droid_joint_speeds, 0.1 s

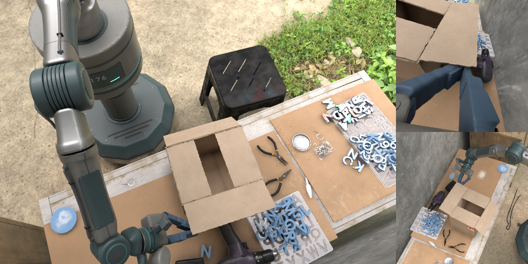R joints 9 77 52 60 69 56, 772 86 158, 11 80 -59, 99 -14 0, 0. Torso joints 85. Camera 864 62 1065, -37 16 -91, 40 92 0

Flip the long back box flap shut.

[-0.08, -0.67, 0.87, 0.00, -0.56, -0.05, 1.00, 0.000]
